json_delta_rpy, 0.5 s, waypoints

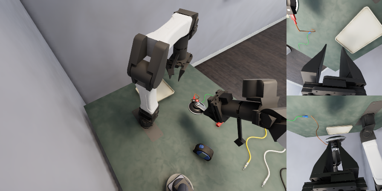R 249 141 977, -2 74 -67, -100 -8 -6, 19. L 251 350 997, 10 -11 -99, -42 90 -14, 40. Camera -119 61 1457, 33 50 -80, 83 -55 0

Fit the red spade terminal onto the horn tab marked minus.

{"right": {"position": {"x": -7.5, "y": 48.9, "z": -3.2}, "rotation": {"roll": 0.4, "pitch": 0.6, "yaw": -1.6}, "grip": 0.11}, "left": {"position": {"x": -10.0, "y": 58.0, "z": -8.6}, "rotation": {"roll": 1.7, "pitch": 0.7, "yaw": -5.8}, "grip": 0.58}}
